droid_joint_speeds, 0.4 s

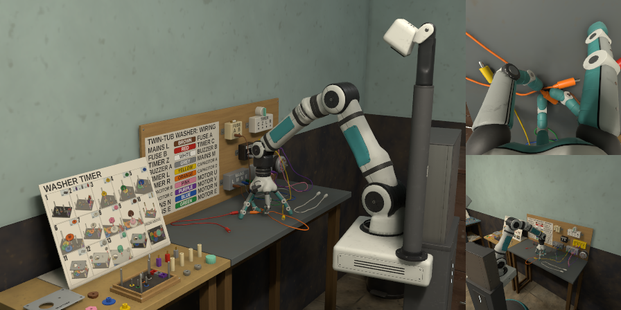R joints 19 25 104 3 54 29, 543 -156 3, -4 6 -100, 64 -76 -7, 19, tips 0 -15 130, 98 -32 141, 12 13 132, -12 13 132, -98 -32 140. Torso joints 528. Base. Camera -268 1811 721, 42 -88 -22, -90 -43 0

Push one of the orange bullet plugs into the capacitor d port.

[0.00, -0.01, 0.00, 0.00, 0.01, 0.00, 0.99, 0.000, 0.000, 0.000, 0.000, 0.000, 0.000, -0.001, -0.006, 0.001, 0.002, -0.004, -0.001, 0.002, 0.000, 0.001, 0.000, 0.000, 0.000, 0.000]
